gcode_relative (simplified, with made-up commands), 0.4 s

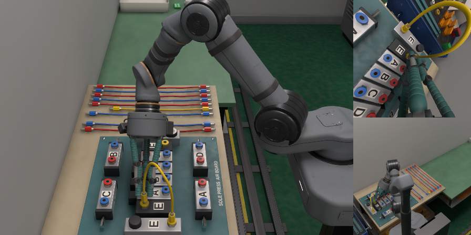R 536 66 84, 3 62 -78, -2 78 62, 17. Base. Camera 460 806 853, 0 -81 -59, -100 0 1

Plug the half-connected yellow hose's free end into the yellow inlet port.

G91 G1 X0.4 Y-0.3 Z-4.2 A0.0 B0.0 C0.0 S0.1
